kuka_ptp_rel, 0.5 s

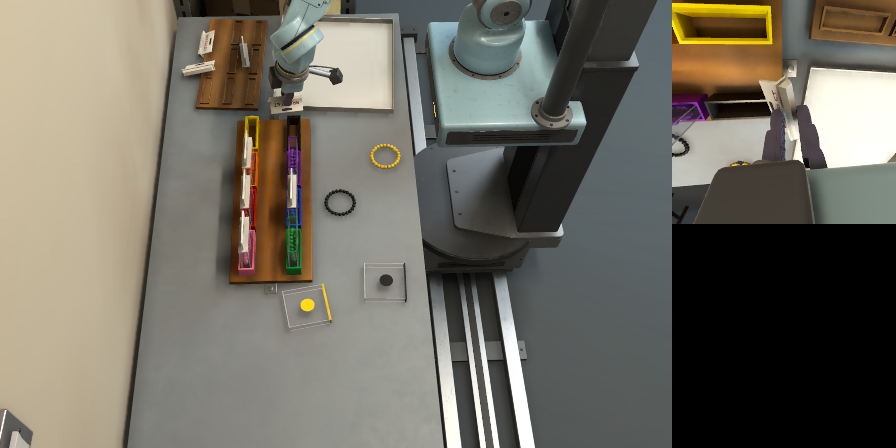R joints -6 35 25 114 -52 40 36, 511 173 83, 15 -8 -99, 22 -97 12, 13. Torso joints 493. Base. Camera 440 1237 1281, -2 -53 -85, -100 3 0

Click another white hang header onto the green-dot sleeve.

PTP_REL {A1 -14.10, A2 -2.68, A3 -4.09, A4 16.70, A5 -22.10, A6 -8.33, A7 0.33}
GRIP(0.0)
